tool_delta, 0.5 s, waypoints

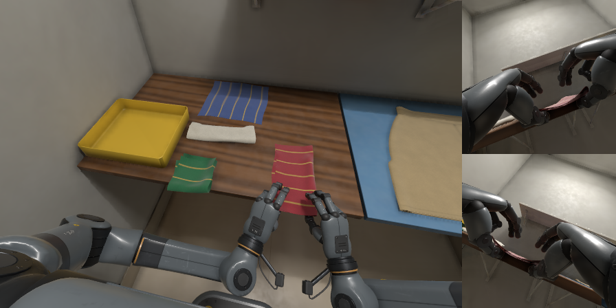R 217 529 253, -20 40 90, 7 -91 42, 42, tips 17 18 124, 26 76 125, 6 77 124, -13 40 66. L 139 527 271, 54 39 75, -6 90 -43, 44, tips 17 -17 123, 26 -78 125, 6 -78 124, -13 -40 65. Base. Head 11 50. Camera 547, 0 77 64, 100 0 0

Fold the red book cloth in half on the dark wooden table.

R501504495500500500487t500506500i500493500m500492500r500500500 L501496496500500500488t500492500i500507500m500507500r500500501 B500500500
